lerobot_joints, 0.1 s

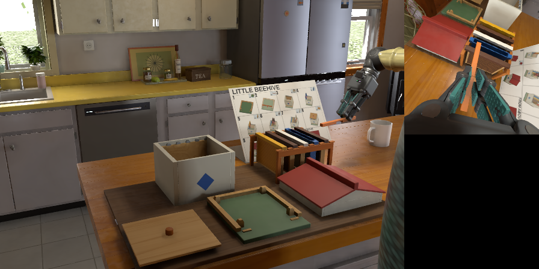R joints 102 56 73 66 138 86 -91, 851 -453 205, -7 62 -78, 99 12 1, 12. Torso joints 770. Base. Camera -205 550 567, 88 -37 -30, -39 -92 -1
{"j1.pos": 102.0, "j2.pos": 55.7, "j3.pos": 72.8, "j4.pos": 65.8, "j5.pos": 137.7, "j6.pos": 85.6, "j7.pos": -91.5, "grip.pos": 11, "t1.pos": 770.2, "forward.pos": 0.0, "left.pos": 0.0, "turn_left.pos": 0.0}

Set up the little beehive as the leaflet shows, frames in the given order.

{"j1.pos": 104.0, "j2.pos": 57.7, "j3.pos": 72.8, "j4.pos": 72.8, "j5.pos": 137.2, "j6.pos": 83.0, "j7.pos": -86.4, "grip.pos": 8, "t1.pos": 770.1, "forward.pos": 0.1, "left.pos": 0.0, "turn_left.pos": 0.0}
